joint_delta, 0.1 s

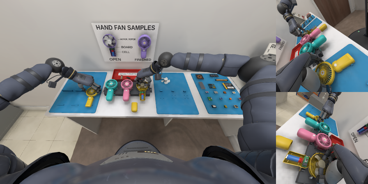R joints 89 38 -102 101 98 -43 -14, 504 -45 52, -5 0 -100, 31 95 -1, 12, tips 17 27 107, 17 64 109, 7 43 74, -10 40 66, -21 39 60. L joints 65 64 -73 92 114 -71 -73, 483 288 30, 0 0 -100, 5 100 0, 70, tips 15 -5 125, 24 -90 126, 6 -90 125, -10 -43 56, -22 -42 51. Torso joints 620. Base. Head -2 55. Camera 122 -3 521, 57 -2 -82, -4 -100 0

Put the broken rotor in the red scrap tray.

R500500500500500500500488t500504498i501494497m500500500l500500500 L500500500501500500500485t502464495i498518500m500520497r500500500l500500500 E501500
